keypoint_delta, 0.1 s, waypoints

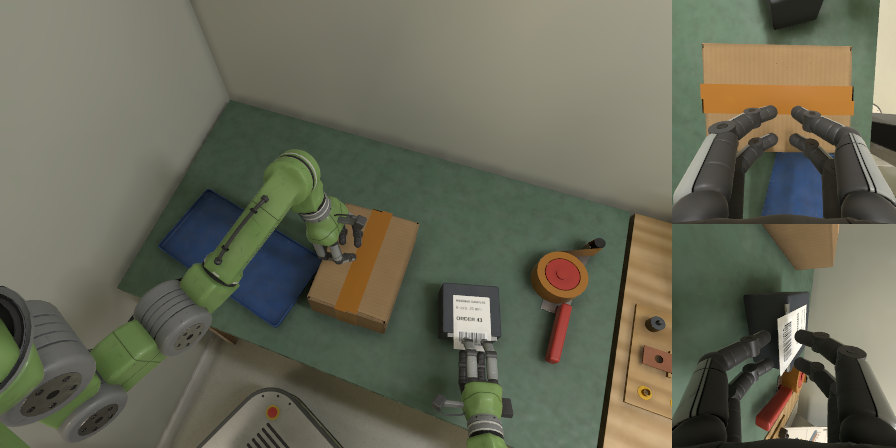R 219 960 162, 9 42 90, 4 -91 42, 26, tips 18 -22 146, 18 20 146, -18 19 146, -18 -21 145. L -35 878 360, 32 94 -13, -37 0 -93, 15, tips 19 15 146, 18 -15 147, -18 -15 147, -18 15 147. Base. Camera 1901, -6 90 43, 100 6 0

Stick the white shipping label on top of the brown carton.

R500502509501487507500518493t500505499i500494498m500495498r500507499 L499500499499499497503499505t500500500i500500500m500500500r500500500 B500500500
